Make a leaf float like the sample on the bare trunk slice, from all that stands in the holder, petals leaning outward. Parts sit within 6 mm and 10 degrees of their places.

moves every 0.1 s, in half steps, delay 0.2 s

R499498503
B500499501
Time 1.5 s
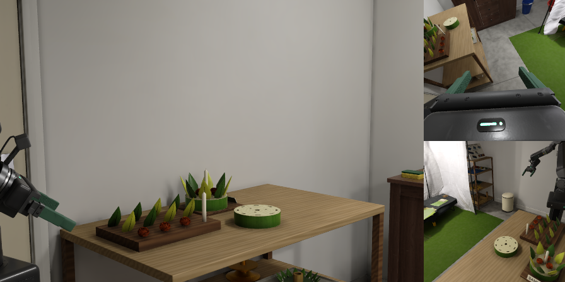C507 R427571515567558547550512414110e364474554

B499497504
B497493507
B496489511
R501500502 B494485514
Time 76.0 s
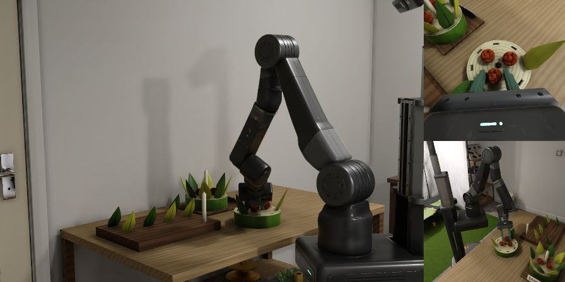C507 R536620720503570572600500496041e548487660

R500494494
R500486487
R499470475503500501495
R492452463503498503500
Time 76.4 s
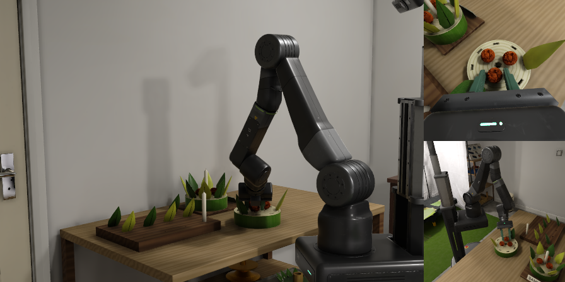C507 R536619719503570572600500496041e548487659

R479436452506494505488
R465428448506488506500
R446430448506486506495
R429440447506484505500
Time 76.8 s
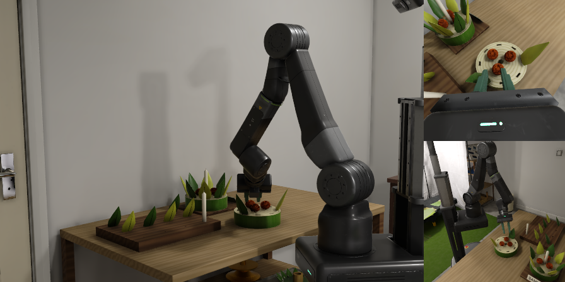C507 R532608711499568574600502499029e554480649

R415452449503482501500
R405466452499482498500
R403482457496482495500
R406500467494484494500
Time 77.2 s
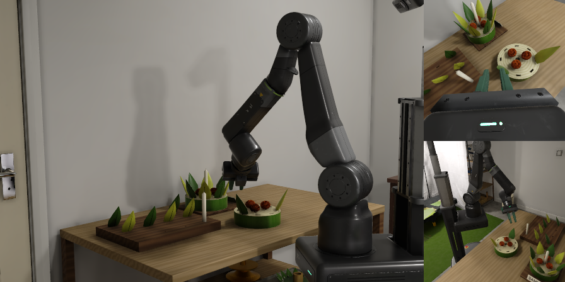C507 R516596700488565575599504512024e561474636

R419514481494490495500
R438524496495494497500
R462524506497496497500
R484516509
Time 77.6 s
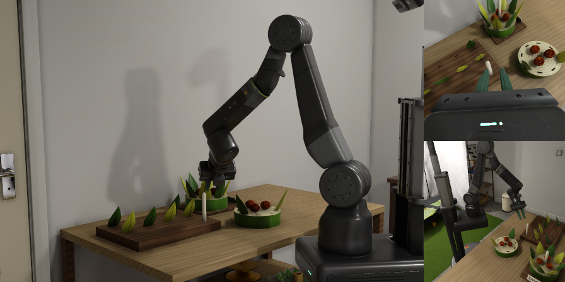C507 R497597694484568571598501521024e555476634

R495508506
R501502502
R502500499
hold
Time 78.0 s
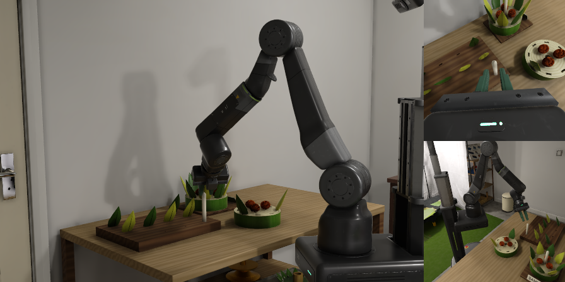C507 R494601696485569570598500522024e549479637

hold
R499510511
R495522523
R490534537
R492540540
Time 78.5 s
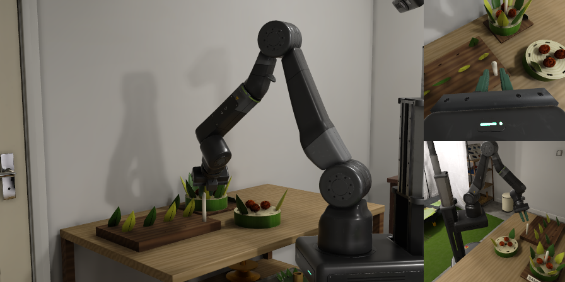C507 R493602698484569570598500522024e548479638

R493532532
R497516516
R500504506
hold
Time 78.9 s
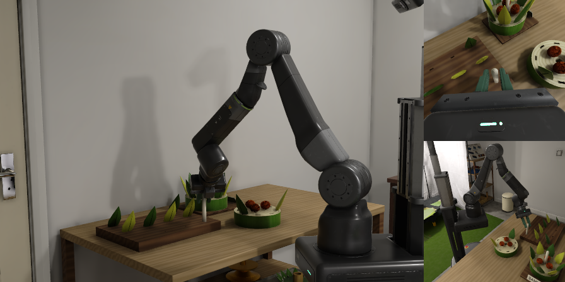C507 R491610705484569570598500522024e541485645

hold
R501498497500500500476
hold
hold
hold
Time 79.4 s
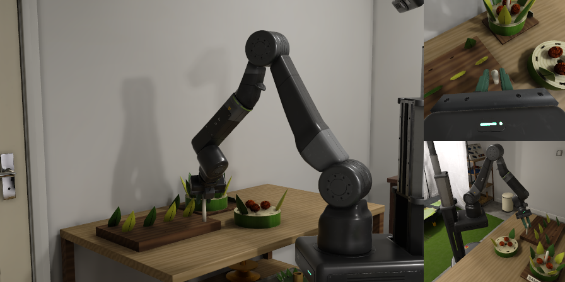C507 R491610706484569570598500522024e540485646

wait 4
R501490497
R501480497
R502462499
R506444500
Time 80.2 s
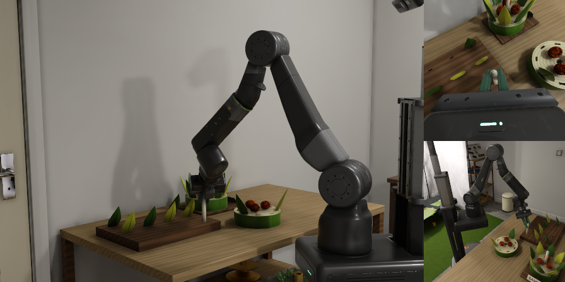C507 R491609706485569570598499522013e541485645

R521428508501506504500
R539426517502514508500
R565436532504522507500
R587450542504528505500
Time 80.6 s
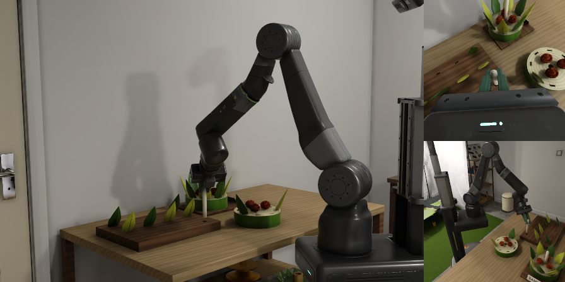C507 R493599706485569571598501520013e550480642

R601466548503530503500
R605480549501532502500
R606492551500534500500
R605502549499534496500
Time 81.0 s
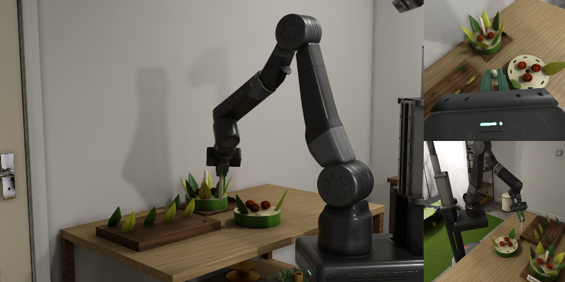C507 R510588715495567574600505502013e562475639

R595518542496530495500
R579534532494526495500
R548544519496516495500
R523542507497508497500
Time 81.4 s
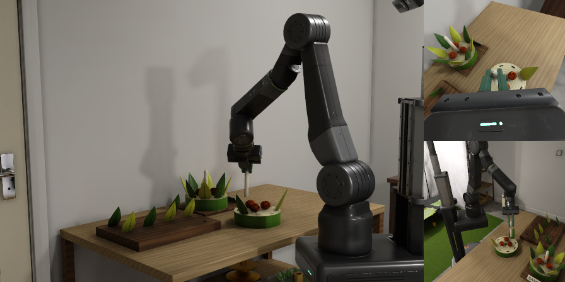C507 R532588725514568572598503478013e567474643

R508530500
R501516497
R499508498
hold
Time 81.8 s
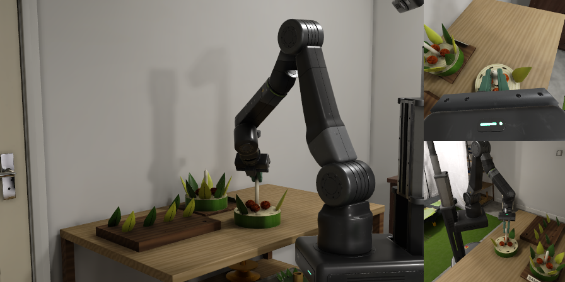C507 R539597728521570569595501470013e564477650

hold
hold
R499502498
R501506497
R502508499
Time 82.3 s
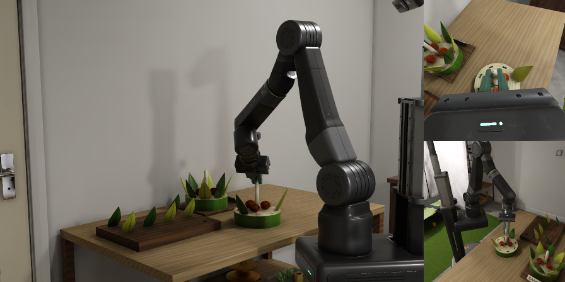C507 R539598728521570569595501470013e563478651

R502508499
R500506500
R499506498
R501506497
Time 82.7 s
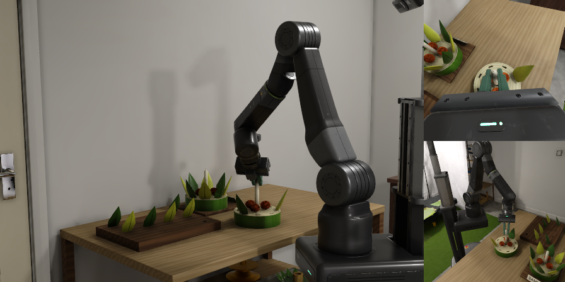C507 R539600728521570569595501470013e562479652

R501508497
R500510500500500500500
R499510498
R499512498
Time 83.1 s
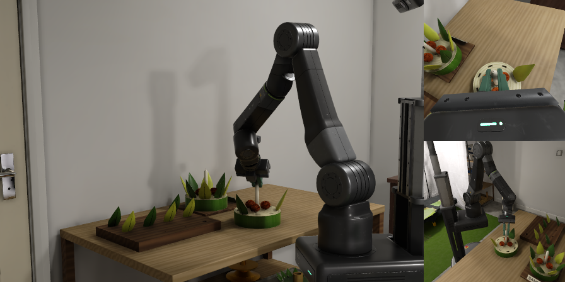C507 R539601728521570569596500470013e561479653

R500514500
R500514500
R500514500
R500514500
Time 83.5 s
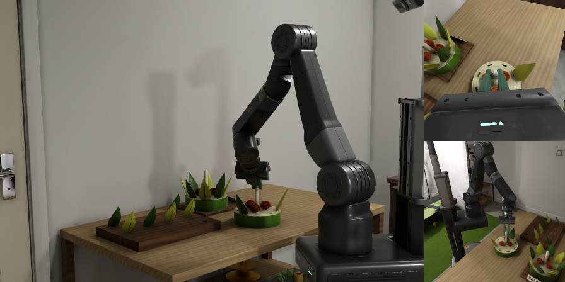C507 R539603728521570568595500470013e560480655

R500512500
R500512500
R500512500
hold
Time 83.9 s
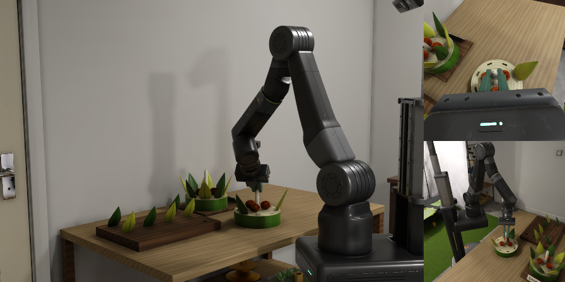C507 R539606728521570568595500470013e558481656

R500500500
hold
hold
hold
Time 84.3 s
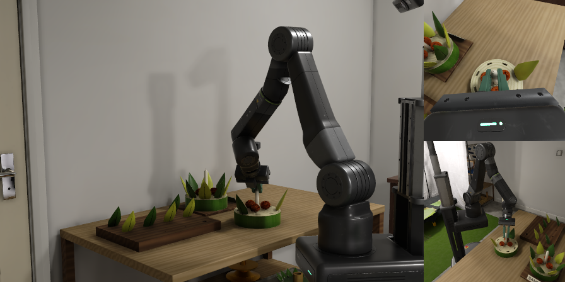C507 R539606728521570569595500470013e558482657

hold
hold
R499500498500500500511
hold
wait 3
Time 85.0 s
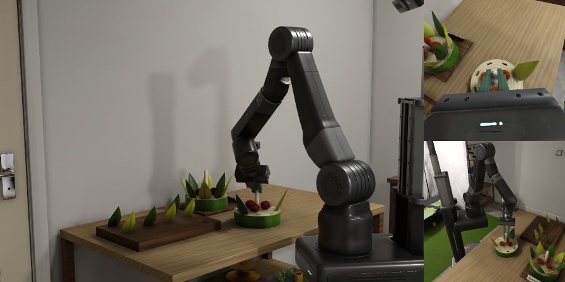C507 R539606728522570568595499470014e558482657

hold
R500492494
R497482484
R489468470503502503500
R479454459504506507500
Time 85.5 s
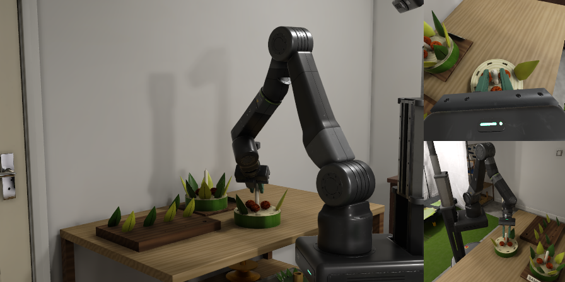C507 R539606728521570568595500470024e558481656

R463450457504512511500
R441456466503516518500
R418466478503518522497
R399478486503516524500
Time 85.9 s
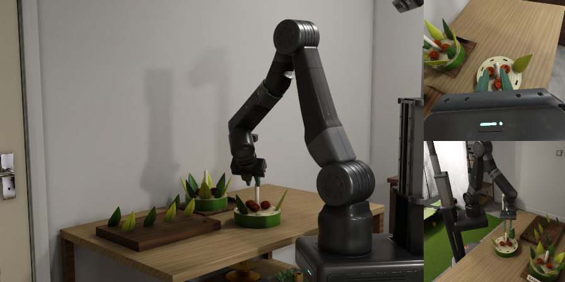C507 R534597720521569569594505466024e561477647

R388486491503514524500
R385492494503512522500
R386498498502512520500
R387504500502512520495
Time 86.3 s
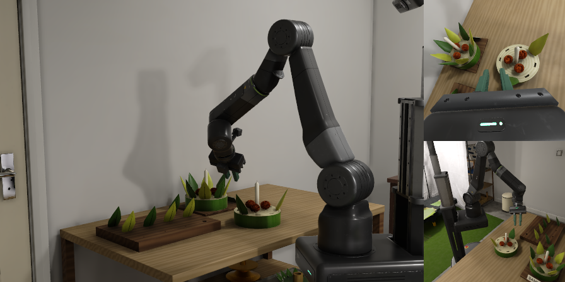C507 R513592717518571568587521455024e555479645

R387510500500514521500
R389514501498516521500
R393524506498518520500
R401536510498518520500
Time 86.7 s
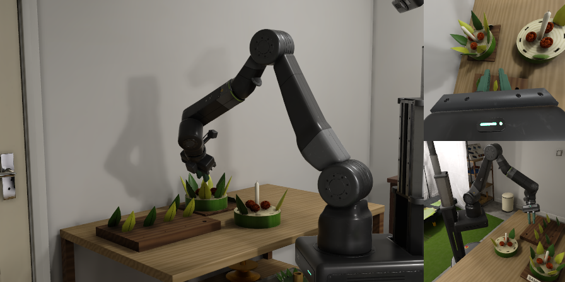C507 R488593718515573567578534447019e542485648

R416548514497516516500
R443556518497510509500
R468552518497504503500
R490534516
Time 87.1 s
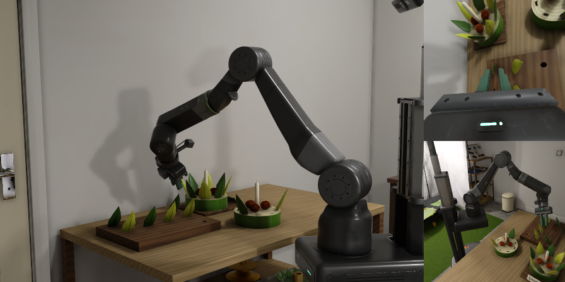C507 R467601720514576564565542436019e527497654

R501516510
R503504503
hold
hold
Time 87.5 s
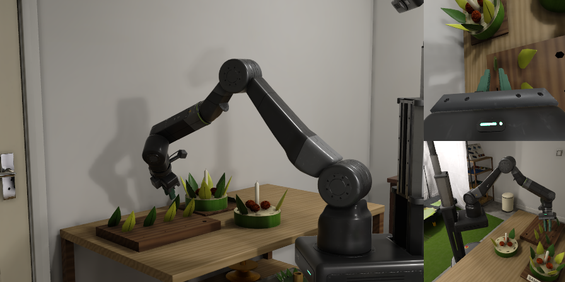C507 R463609724514577562563542434019e522504659

R504506505
R507516515
R508532527
R511544534
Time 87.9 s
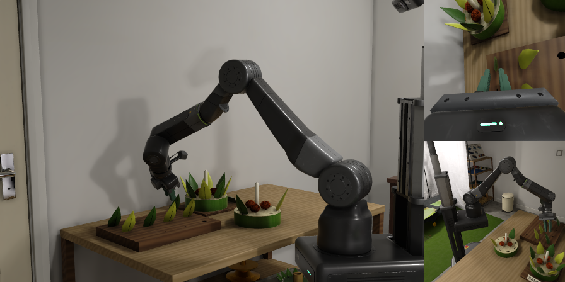C507 R463611725514577562563542434019e522505659

R511546536
R510538532
R507524521
R505512509
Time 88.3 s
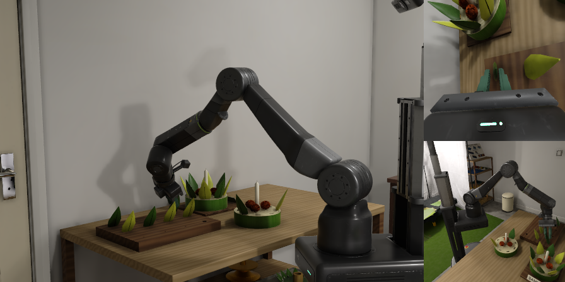C507 R465620732514577562563542434019e520510665

hold
R502500499
R502498499500500500490
hold
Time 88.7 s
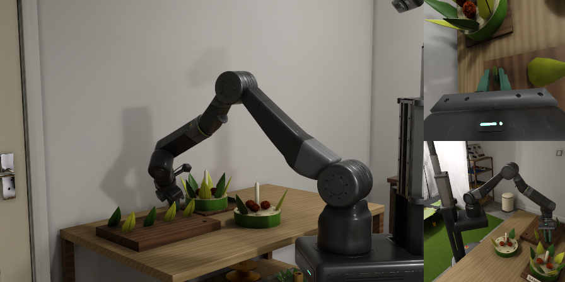C507 R465623734514577562563542434019e519513667

hold
hold
hold
hold
hold
